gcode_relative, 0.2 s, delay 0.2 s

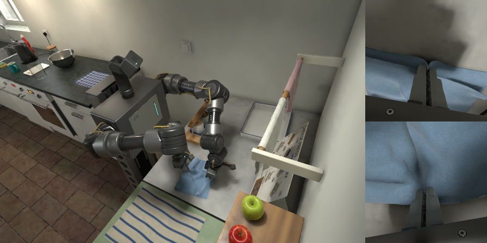R 343 -26 30, 20 0 -98, 12 -99 2, 3. L 484 -8 28, -21 -1 -98, 13 -99 -2, 3. Base. Camera 829 -580 1026, -47 58 -66, 84 52 -14

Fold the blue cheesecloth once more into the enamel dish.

T1 G91 G1 X0.2 Y0.0 Z21.1 A0.0 B0.0 C0.0 S5.5
T2 G91 G1 X0.4 Y0.2 Z21.7 A0.0 B0.0 C0.0 S0.0
